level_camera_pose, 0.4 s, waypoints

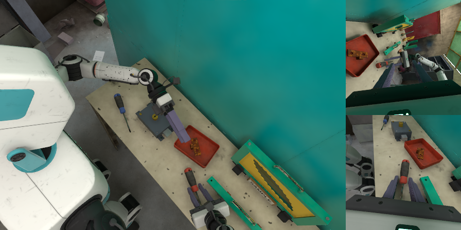R 133 1031 147, -25 71 66, 94 0 35, 36. L 77 848 297, 52 29 -80, 8 -95 -30, 64. Base. Camera 1049, 4 91 42, 100 -4 0
R533758287475571566594500535036 L519712324552529420508405470064 B500500500

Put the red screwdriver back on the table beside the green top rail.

R533752286476571566594500535056
